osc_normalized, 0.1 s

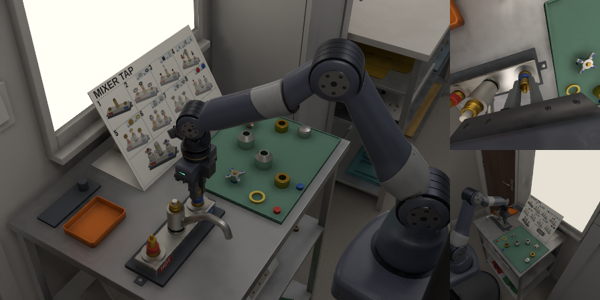R 525 214 936, 0 0 -100, 14 -99 0, 19. Base. Camera -145 928 1917, 48 -59 -65, -77 -64 1

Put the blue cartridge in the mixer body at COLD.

[-0.004, -0.003, -0.001, 0.001, -0.003, 0.000, 0.44, 0.000, 0.000, 0.000]
